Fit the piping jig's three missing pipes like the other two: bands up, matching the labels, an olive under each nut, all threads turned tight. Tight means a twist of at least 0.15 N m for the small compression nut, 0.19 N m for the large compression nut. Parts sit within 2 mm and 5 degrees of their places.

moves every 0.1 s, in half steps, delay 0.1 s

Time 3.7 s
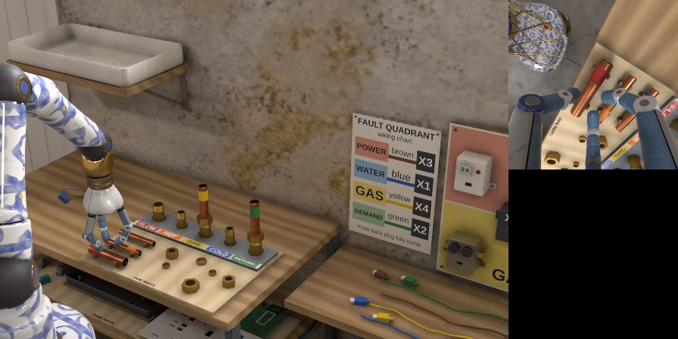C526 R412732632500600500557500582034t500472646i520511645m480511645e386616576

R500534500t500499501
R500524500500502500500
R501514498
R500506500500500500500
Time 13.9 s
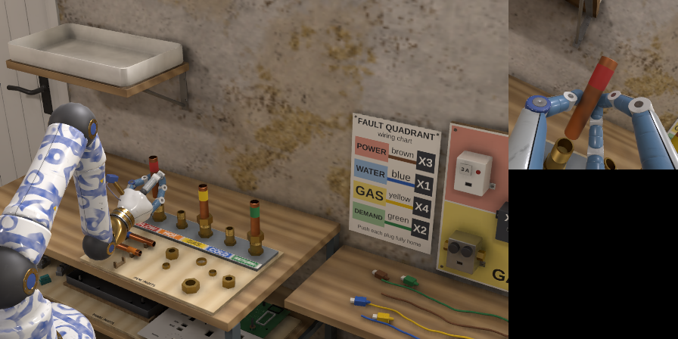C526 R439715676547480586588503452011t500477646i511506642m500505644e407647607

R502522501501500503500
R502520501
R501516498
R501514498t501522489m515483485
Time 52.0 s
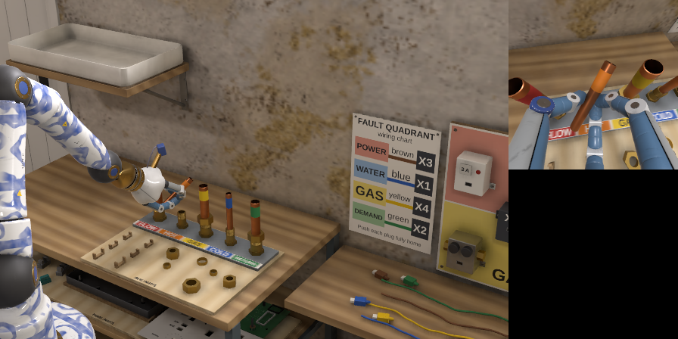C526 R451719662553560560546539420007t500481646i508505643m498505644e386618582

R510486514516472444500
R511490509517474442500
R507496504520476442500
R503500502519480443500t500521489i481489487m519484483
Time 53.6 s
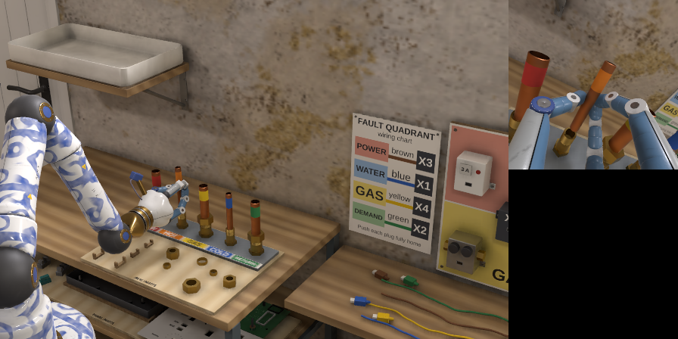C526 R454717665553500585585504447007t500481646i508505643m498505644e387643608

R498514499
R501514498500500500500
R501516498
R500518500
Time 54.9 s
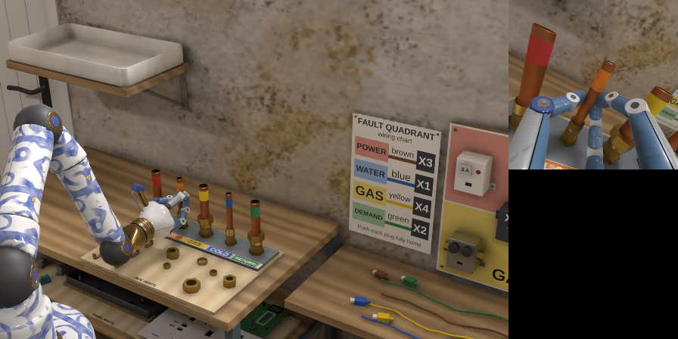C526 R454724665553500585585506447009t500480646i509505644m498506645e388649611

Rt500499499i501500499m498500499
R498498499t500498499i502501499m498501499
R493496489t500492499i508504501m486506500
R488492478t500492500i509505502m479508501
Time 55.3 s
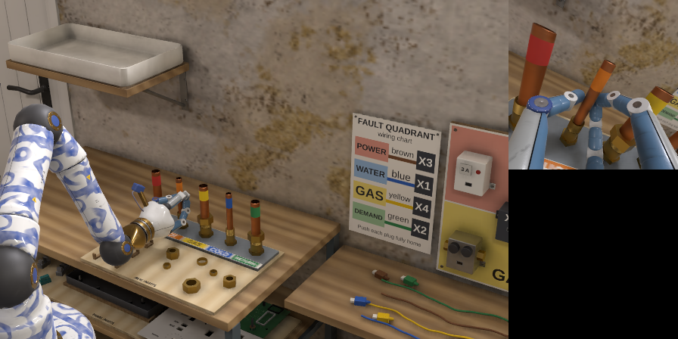C526 R454724665553500585585506447013t500478646i511506643m496507645e388649611

R480480464t500495501i509505503m484506502e484480488
R472468454t500500501m492503502
R473468460t500503500m498500501
R485474472t500503500i502501501
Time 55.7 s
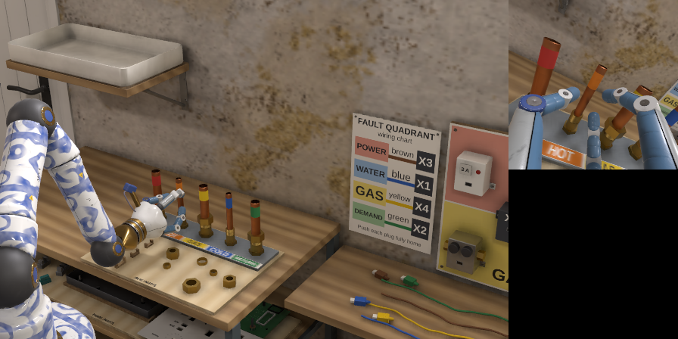C526 R449720658553501585585506448037t500471647i520512646m478514646e385644608

R494486487
hold
hold
hold
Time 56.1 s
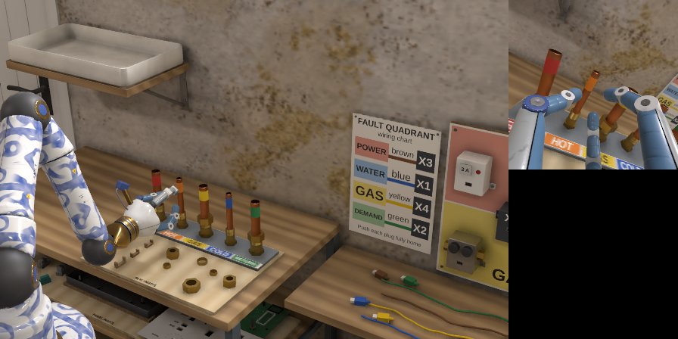C526 R447716654553500585585506447036t500474647i522512647m477513647e385640606

hold
Rt500496502i504503502m496502502
Rt500480505i518510505m483510505
Rt500464504i534520504m466519504
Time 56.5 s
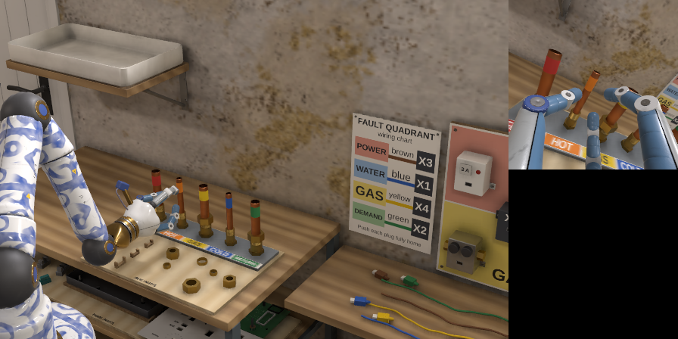C526 R447717654553500585585506447038t500473647i523513647m477513647e385640606

Rt500453498i542524498m461522499
Rt500466496i533519495m467519495
Rt500480496
Rt500490497
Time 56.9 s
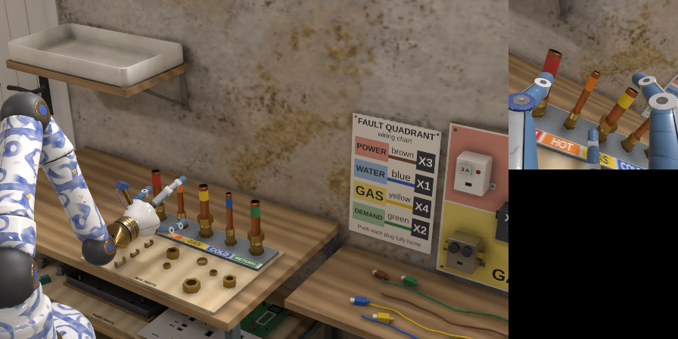C526 R447717654553500585585506447130t500426649i563536649m438535650e385641606

hold
Rt500499499m500500499
R499500502494502499500t500514500i495497500m505497500
R500500504482504498500i490494500m510495500
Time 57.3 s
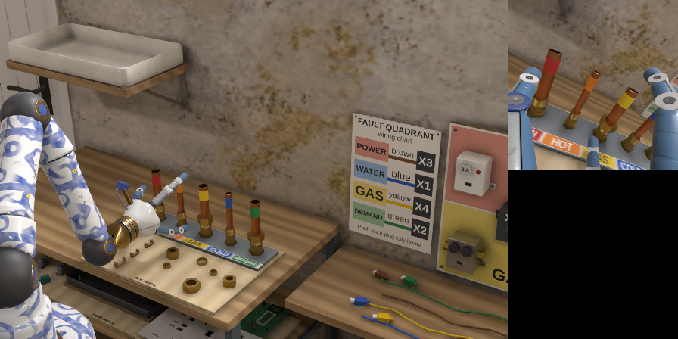C526 R447717654553500585585506447142t500417646i570541647m430540647e385641606

R499500509465506495500t500512500i490495500m510494500
R501502510449506492500t500507500i491495500m510495500
R500502504438504490500t500505500i491495500m510494500e471430425
R498500496434500492500t500504500i491495500m510494500
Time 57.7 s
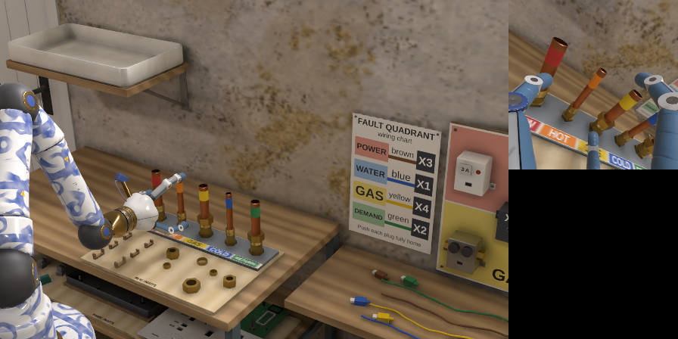C526 R447718656556518581583488445120t500433647i559535647m441534647e381631598

R497500486433492494500t500505500i491495500m510494500
R498500480433486494500t500506500i491495500m510494500
R499502476434482497500t500507500i491495500m510494500
R497504470437478499500t500508499i491494499m510494498
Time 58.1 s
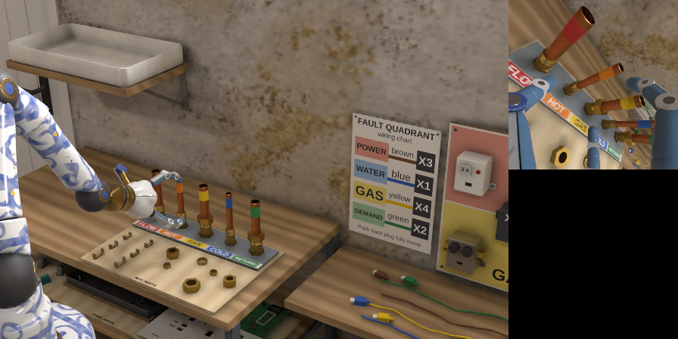C526 R447719653554551567584459463098t500440647i549528647m453527647e378619582

R498508466439472500500t500508500i491494498m510494494
R500510462441466501500t500508500i490494493m510494490
R502512459443462505500t500508500i490494489m511494488
R503512457446458507500t500511495i489494488m510495491
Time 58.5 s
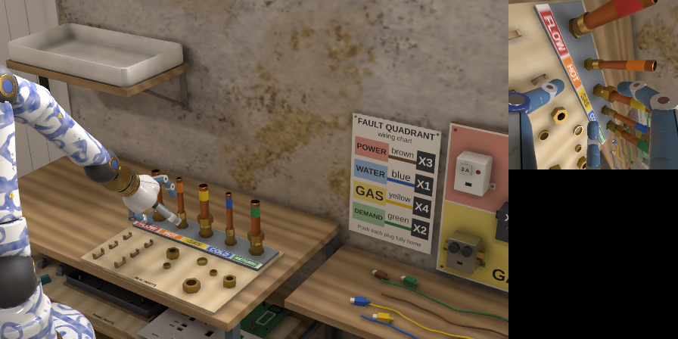C526 R446721645543577548587450503073t500449647i537521645m466519641e383614573

R502512459453454508500t500512491i490495492m509495495
R499516460456452510500t500512489i490495496m508496499
R499522460458448514500t500512491i493496499m505497500
R502526459460446515500t500509494m503498500
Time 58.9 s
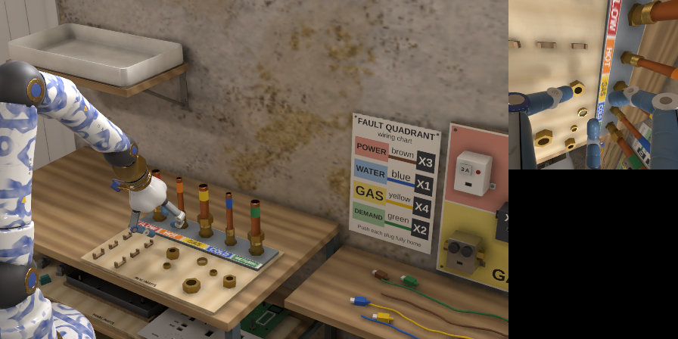C526 R446724636526593528580463548045t500464638i524514633m478513633e397612567

R505528461464446516500t500507497i498498500
R506530464468446518500t500505499
R506528471473454516500t500505500
R505520480483466513500t500494502i497498499m503498499
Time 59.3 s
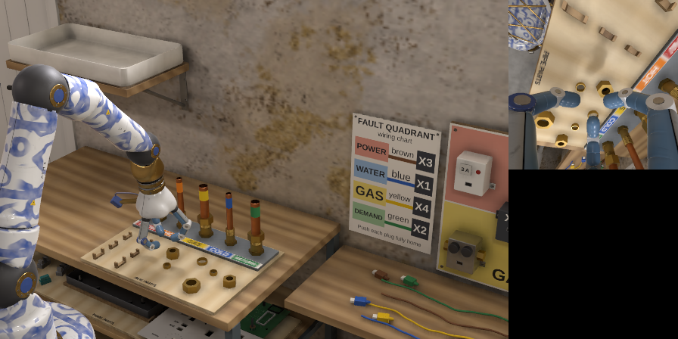C526 R446730626507599508554489583032t500474633i520511633m480511633e407615570

R502512489490480508500t500502500i499500500m500500499
Rm499500500
Ri501501500m499501500
hold
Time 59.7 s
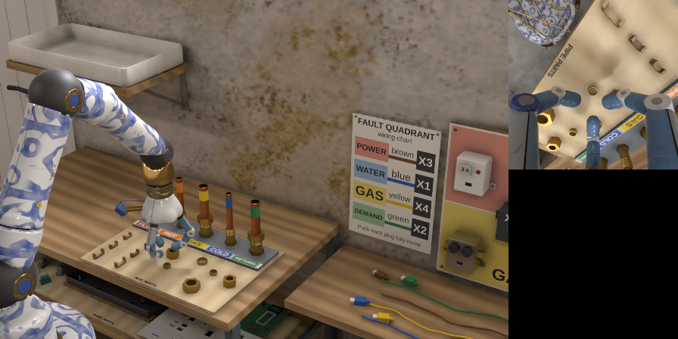C526 R446733623500600500540500592030t500475633i519511633m481511632e411617572

hold
R501506498
R501516498
R501528498
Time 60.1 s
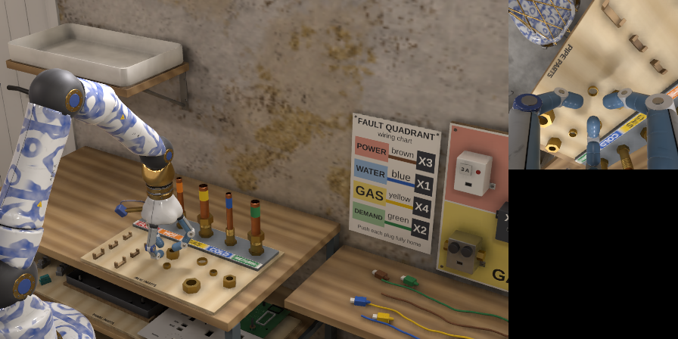C526 R446734623500600500540500592030t500477633i519511632m481511632e411618572

R501540498
R501544498498500499500
R500540500
R500526500
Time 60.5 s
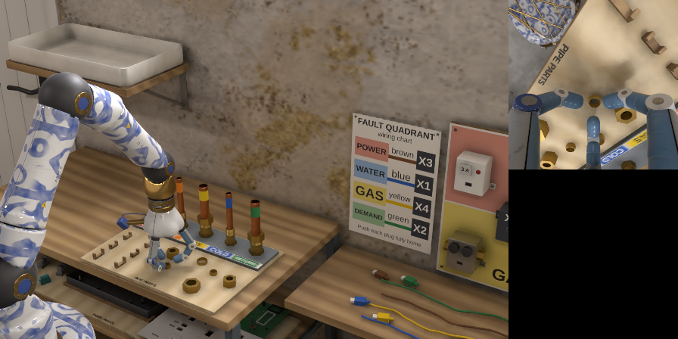C526 R446742623500600499540501592030t500477633i519511632m481511632e414621576

R499514497
hold
hold
Rt500502501i498498501m502498501
Rt500504501i497497501m503497501
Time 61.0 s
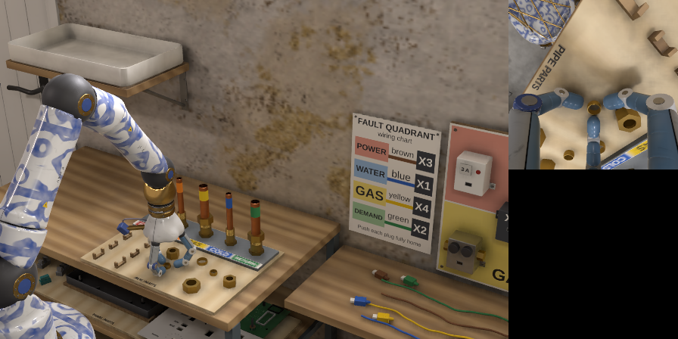C526 R446745623500600499540501592029t500478632i519512632m481512632e415622578

R500506500m504497501
R500506500t500504500i496497500m504497500
Rt500504500i496498500m504498500
Ri496498500m504498500
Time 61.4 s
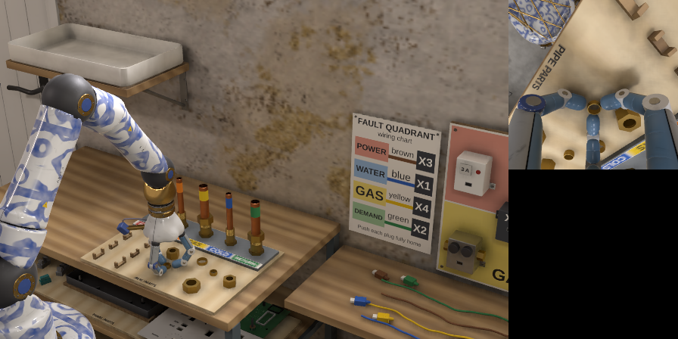C526 R446745623500600499540501592021t500482632i516509632m484509632e415622578

Rt500503500i496498500m504498500
Rt500503500i498499500m502499500
Rt500500499i498499499m502499499
Rt500502498i496498497m504498497
hold
Ri496498498m505498498
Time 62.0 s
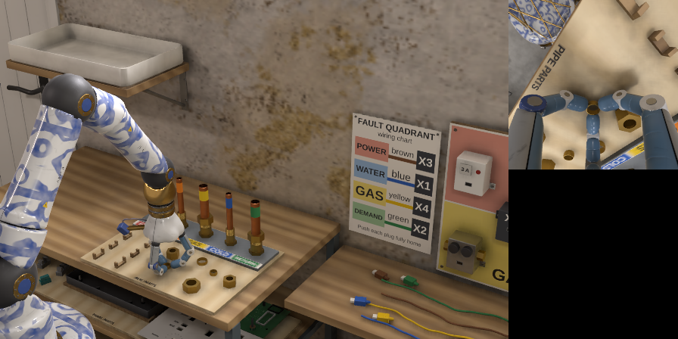C526 R446745623500600499540500592016t500484631i514508631m487507632e415622578

hold
hold
R500498500
R500488500
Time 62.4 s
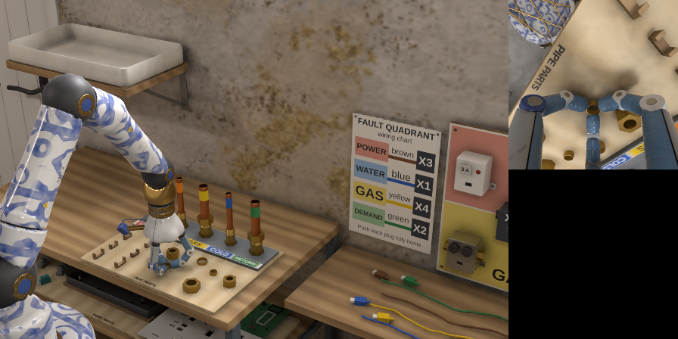C526 R446745623500600499540501592016t500484631i514508631m487507632e415622578

R505464503500502500500
R514440508500504500500
R525418516500506500500
R539404524502508501500
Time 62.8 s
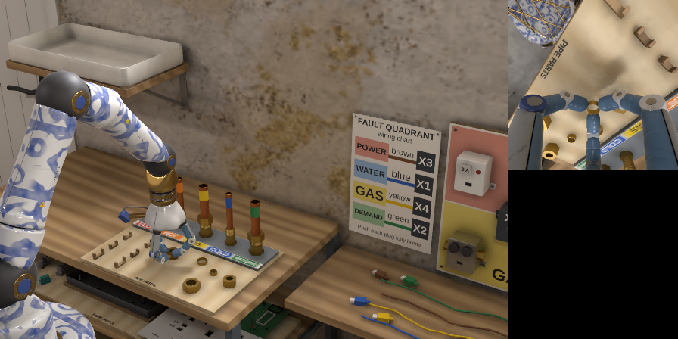C526 R448735624500600499542501591016t500484631i514508632m487507632e413620575

R550404529500510500500
R560410535500510500500
R570422543500510500500
R578434549500510500500
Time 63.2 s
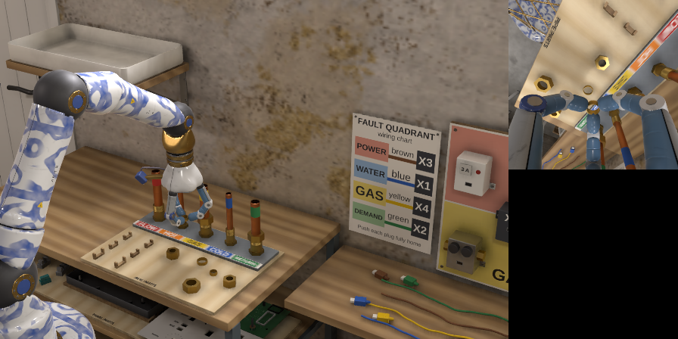C526 R460715631500600500548500588016t500484631i514508632m487507632e413618572

R585448553500512500500
R585462553500510500500
R570478543500508500500
R548492530501506498500
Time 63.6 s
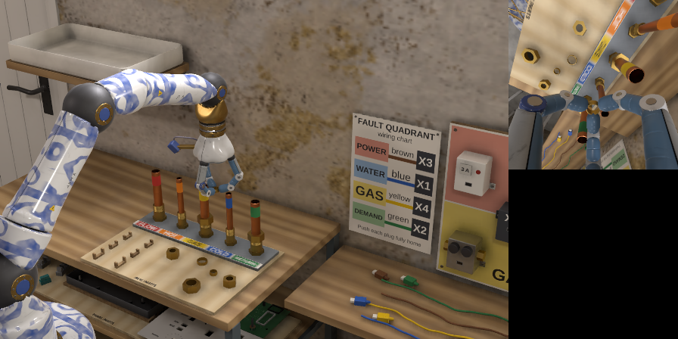C526 R478704642499600499555501584016t500484631i514508632m487507632e423628581

R525498516m503497498
hold
hold
hold
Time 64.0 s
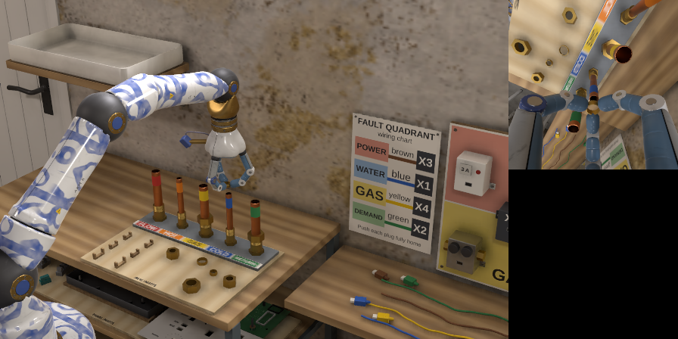C526 R482704645500600500557500582016t500484632i514508632m487507632e427634585

R502504501
R502510501
R504518500
R504522500
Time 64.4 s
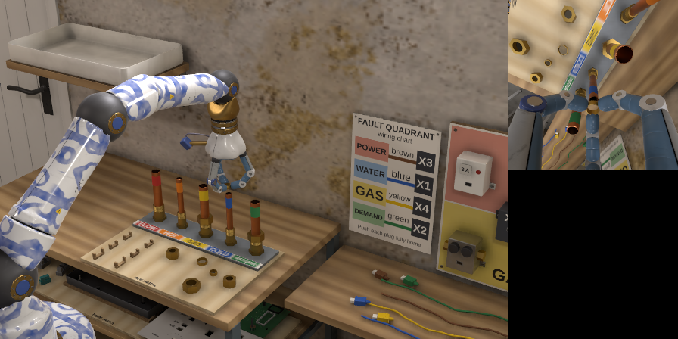C526 R483705645500600500556500583016t500484632i514508632m487507632e428634585

R502522501
R500520500
R500528500
R500538500
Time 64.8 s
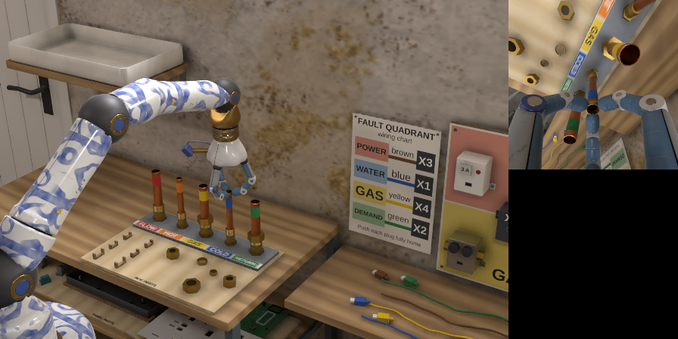C526 R483710645500600500556500583016t500484632i514508632m487507632e428635586

R500552500
R500564500
R500564500
R500556500
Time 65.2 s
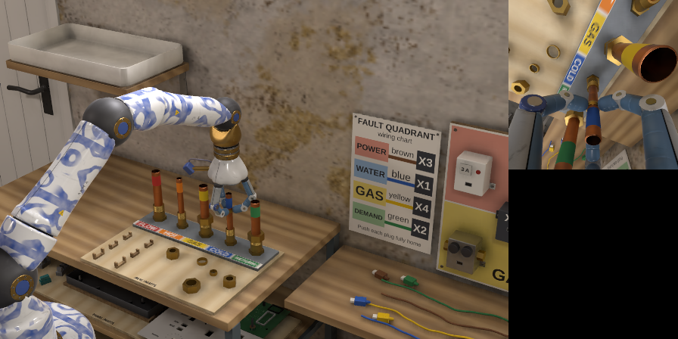C526 R483723645500600500556500583016t500484632i514508632m487507632e430637587

R499540497
R500522500t500502500i497498499m503499498
R500508500t500501500i499499500m501500500
Rt500499500i501500500m499500500
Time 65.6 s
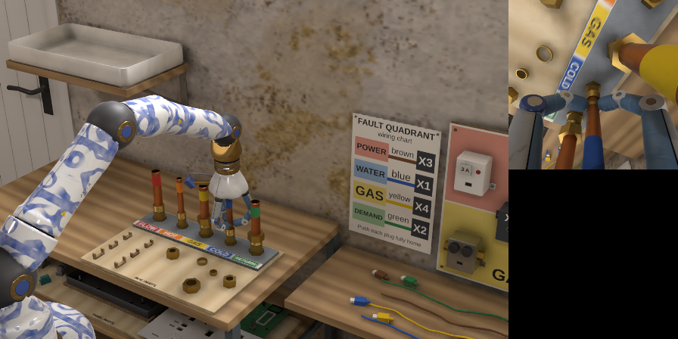C526 R483730645500600500556500583016t500484632i514507632m487507632e431640589

Ri501501499m499500500
Rt500498499i502501499m498501499
Rt500497500i502502500m498501500
Rt500497500i503502500m497502500
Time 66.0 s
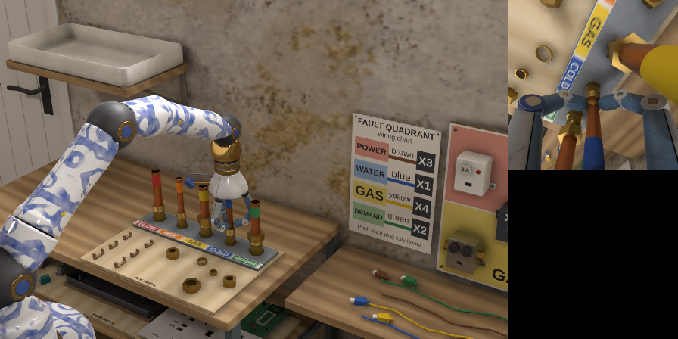C526 R483730645500600500556500583019t500482632i516508631m485508632e431640589

Rm497502500
Ri501501500m497502500
Ri501501501
Rt500499501
hold
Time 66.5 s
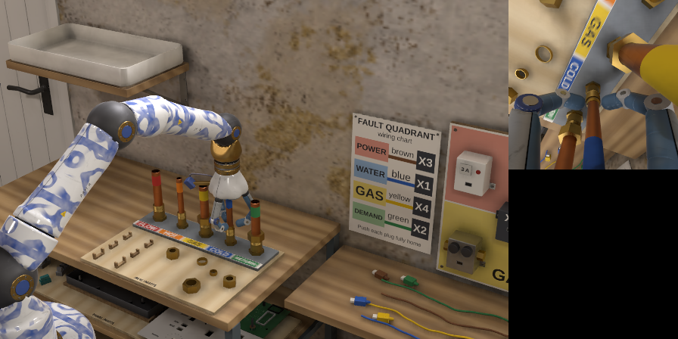C526 R483730645500600500556500583027t500479632i518510632m481510632e431640589

hold
R500482500m500501500
R500460500
R500432500
R498414496
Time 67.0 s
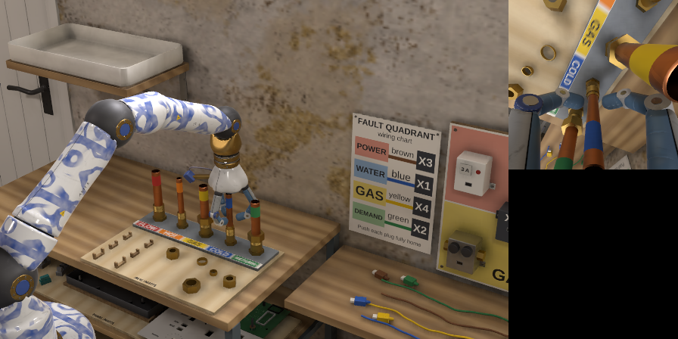C526 R483724645500600500556500583027t500478633i518511633m481511632e430639588

R488414485
R476428474t500497500i503502500m498501500
R459466456t500496500i504502500m496502500
R449506442
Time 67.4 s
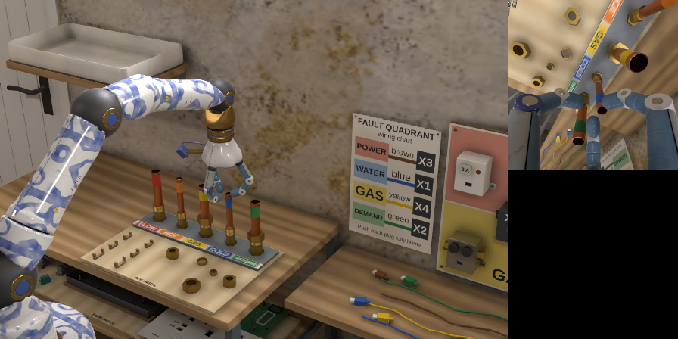C526 R479708641501600501556499583030t500477633i520511633m481511632e426631583

R449542445i502501500
R459570453
R469586467
R478586475
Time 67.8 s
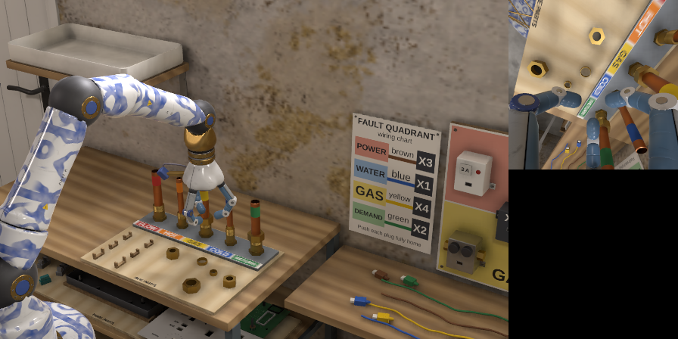C526 R469719630500600500556499583036t500474633i522513633m478513632e419622575

R486570484
R492548490
R496524495
R498506499
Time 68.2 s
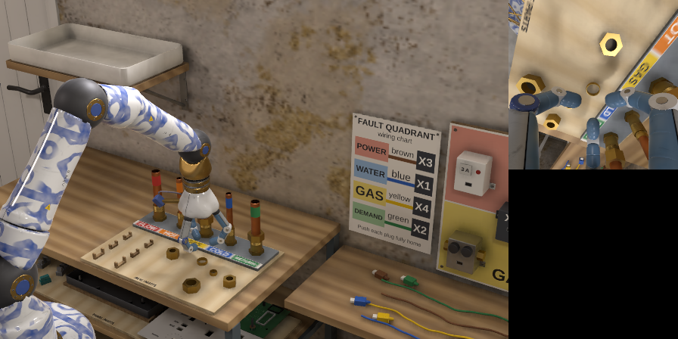C526 R466733627500600500556500583036t500474633i522513633m477513632e420624577

hold
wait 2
R500510500
R500522500
R502534501
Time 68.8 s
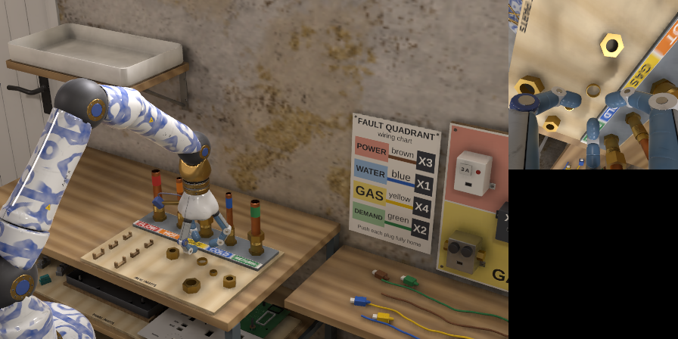C526 R466734627500600500556500583036t500474633i522513633m477513632e421624578

R501544498499500502500
R501544498
R500534500
R500520500
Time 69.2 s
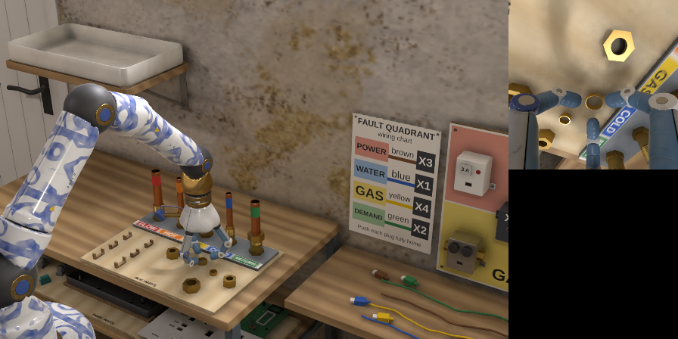C526 R466742627499600499556501583036t500474633i522513633m477513632e424628581

R500512500
hold
hold
Rt500505501i496498501m504498501
hold
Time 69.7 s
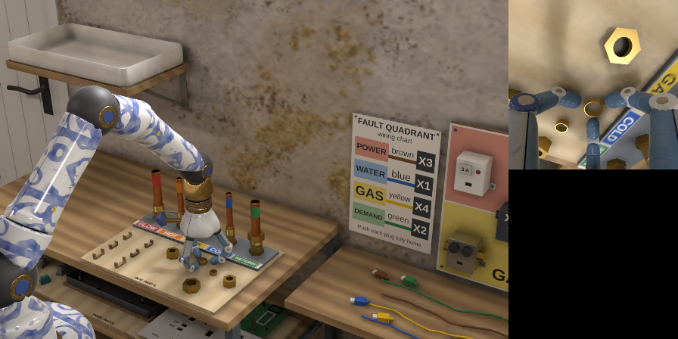C526 R466745627499600499556501583036t500474632i522513632m477513632e425629582

Rt500505500
Rt500503500i496498500m504498500
Rt500503500i496498500m504498500
Rt500503500i496498500m504498500
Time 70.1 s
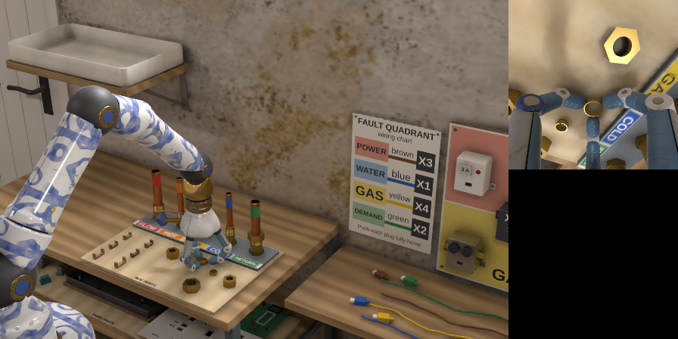C526 R466745627499600500556501583028t500479632i519511632m481511632e425629582

Rt500503500i496498500m504498500
Rt500499499i499499499m501499499
Rt500501498i496498497m504498497
hold
Rt500503499
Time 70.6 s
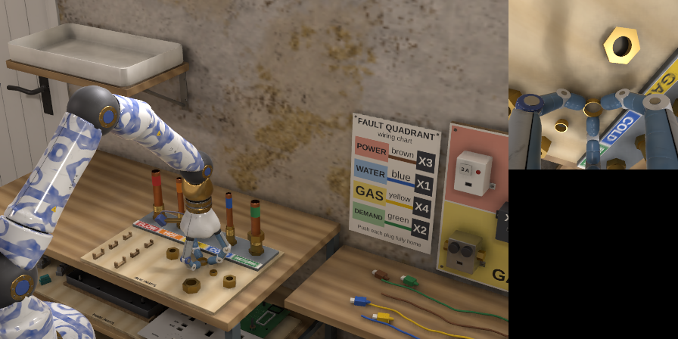C526 R466745627499600500556501583024t500480632i517509632m483509632e425629582

Ri496498499m504498499
Rt500502500
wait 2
R498498499
R497488501
R496464507
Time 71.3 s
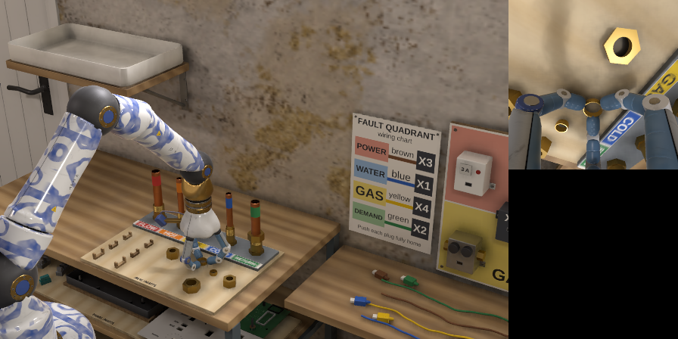C526 R466745627499600499556501583023t500480632i517509632m484509632e425629582

R489442517
R480422532
R470410548500500500500
R462410561
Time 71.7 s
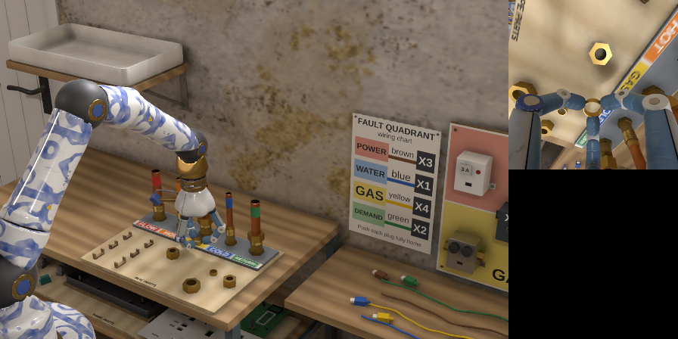C526 R463731632500600500557500582023t500480632i517509632m484509632e420625580

R457418570
R450430577
R445438584
R444448590
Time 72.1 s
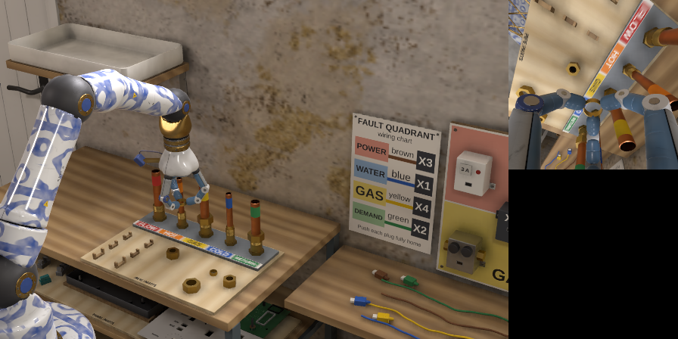C526 R454714648500600500556500583023t500480632i517509632m484509632e414624582

R443458592
R442470593
R443480592
R455490573
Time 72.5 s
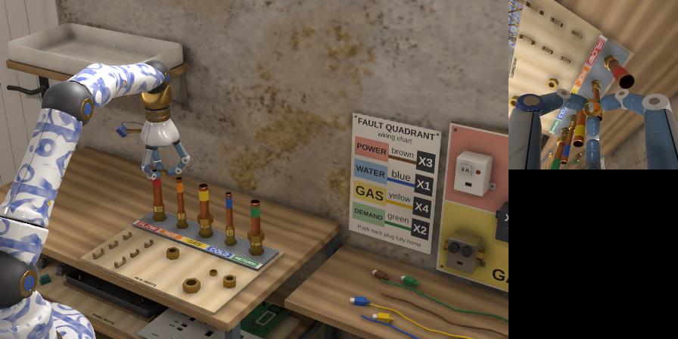C526 R441705667500600499557501582023t500480632i517509632m484509632e410630592

R469496549
R485498524
R495500508
Ri497497498m503498498
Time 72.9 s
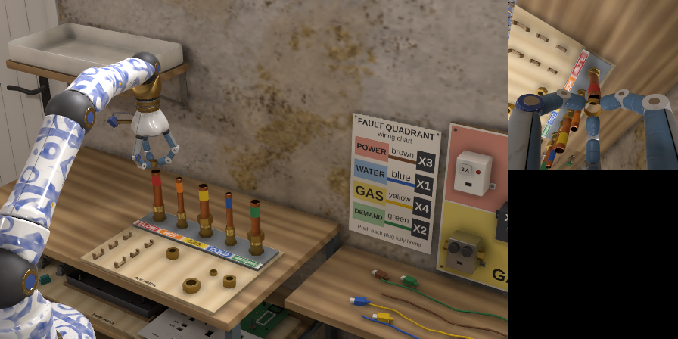C526 R436704677500600499557501582023t500480632i517509632m484509632e409638600

hold
hold
R503506499
R503512499
